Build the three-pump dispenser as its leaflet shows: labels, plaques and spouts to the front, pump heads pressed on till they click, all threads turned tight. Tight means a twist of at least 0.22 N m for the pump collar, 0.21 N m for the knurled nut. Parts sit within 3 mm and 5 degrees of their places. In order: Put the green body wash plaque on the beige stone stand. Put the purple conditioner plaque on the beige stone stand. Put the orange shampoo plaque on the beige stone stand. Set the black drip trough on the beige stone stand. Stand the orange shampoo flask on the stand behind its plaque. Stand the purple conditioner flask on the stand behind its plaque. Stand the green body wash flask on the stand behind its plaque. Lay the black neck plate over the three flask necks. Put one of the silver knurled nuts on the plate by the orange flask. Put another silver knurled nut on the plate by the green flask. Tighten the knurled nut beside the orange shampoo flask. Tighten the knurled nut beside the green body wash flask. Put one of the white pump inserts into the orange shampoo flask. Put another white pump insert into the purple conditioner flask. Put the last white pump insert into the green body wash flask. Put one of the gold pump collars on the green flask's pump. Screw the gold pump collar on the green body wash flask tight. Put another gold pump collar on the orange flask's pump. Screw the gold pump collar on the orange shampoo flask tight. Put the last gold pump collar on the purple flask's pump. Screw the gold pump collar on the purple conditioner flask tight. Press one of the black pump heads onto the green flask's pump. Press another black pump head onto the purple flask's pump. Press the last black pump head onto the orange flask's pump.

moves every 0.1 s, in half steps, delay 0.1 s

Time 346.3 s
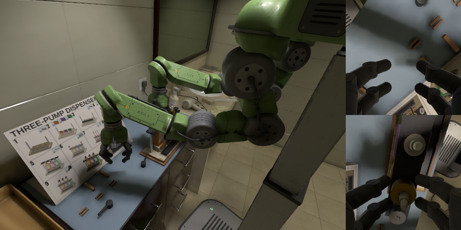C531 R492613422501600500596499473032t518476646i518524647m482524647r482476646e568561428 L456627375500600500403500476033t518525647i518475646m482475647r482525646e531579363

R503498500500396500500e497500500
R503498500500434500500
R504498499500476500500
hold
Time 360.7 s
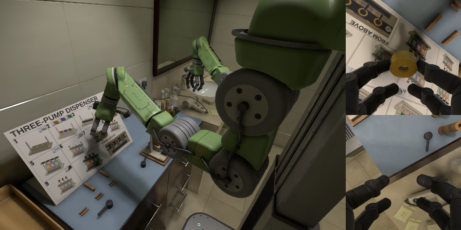C531 R541602506499600501445499584036t519474647i518526646m482527646r482474647e574566442 L433613394462592496512501401030t518523646i518477646m482486644r482514644e514575348

Lm500501500
L499500501
Lt500494498i500509497m500498500r500501500
Li500509498
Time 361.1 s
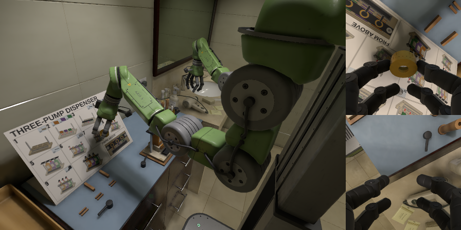C531 R541604508499600499444500583036t519474647i518526646m482527646r482474647e574566442 L434612395461592494513499401030t518523646i518477646m482488644r482513644e513575348

Lt500495499m500498501r500502501
Lt500494498r500501500
Lt500493498i500511497m500501500r500499500
Li500510497
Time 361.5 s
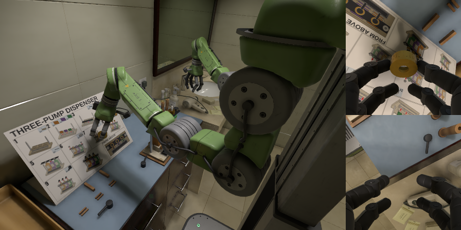C531 R540603506499600500444499583036t519474647i518526646m482527646r482474647e574566441 L433612393462592495513500401030t518523647i518477647m482486645r482515645e513575348

L506498503500502500500
L525490515499518496500r500501500
L548482532498534491500t500494498i500509497m500499500
L570476547495548488500i500508498
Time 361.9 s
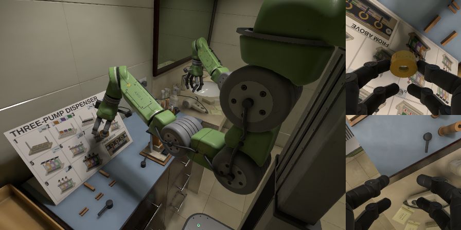C531 R540604507499600500444500583036t519474647i518526646m482527646r482474647e574566442 L435612396462593496508499400030t518523646i518477646m482487644r482514644e514575348

L582472558496556487500t500493498i500510497m500501499r500499499
L585470563498560489500t500490497i500514496m500504498r500495498
L585472563499562490500t500487496i500518494m500508497r500492497
L585472563500562492500t500485495i500521492m500510496r500490496
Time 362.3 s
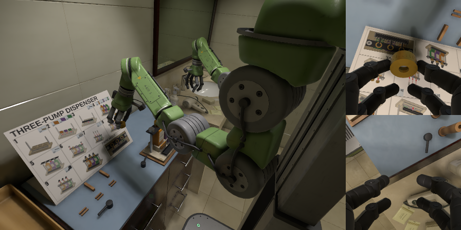C531 R540603507499600500444500583036t519474647i518526646m482527646r482474647e574566442 L452606408470595507469497405030t518523646i518477646m482488643r482513644e518572349

L585472561502562493500t500485495i500522492m500509497r500492497
L585472561503562494500t500487495i500520493m500503499r500497499
L586472562504562496500t500489497i500515495m500498501r500502501
L585470563507562499500t500492498i500512497m500495502r500505502
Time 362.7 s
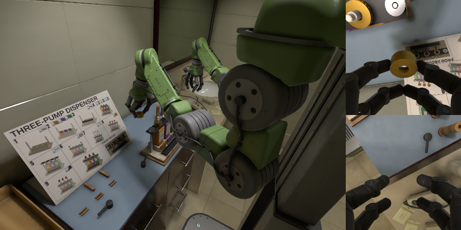C531 R540603507499600500444500583036t519474647i518526646m482527646r482474647e574566442 L470600423481596519429500429029t518523646i518477646m482494641r482507641e522570352

L583472562510562502500t500494499i500509498m500493503r500507503
L583476562511560503500t500494498i500507498m500493502r500507502
L582482560511558503500t500495499m500494502r500506502
L566506546511550503500t500496498i500505498m500495501r500505501
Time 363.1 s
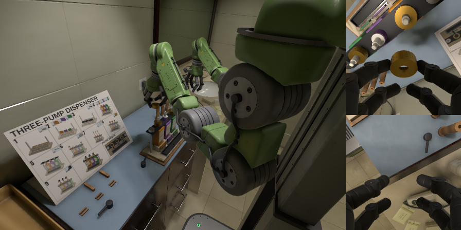C531 R540603507499600500444500583036t519474647i518526646m482527646r482474647e574566442 L489595438491595531405501468030t518523647i518477646m482488644r482513644e526569356

L545528529511538503500t500494498i500510497m500501500r500499500
L522526512507520502500t500490497i500515496m500507498r500493498
Lt500488497i500517495m500509497r500491497
Lt500492498i500511497m500502499r500498499
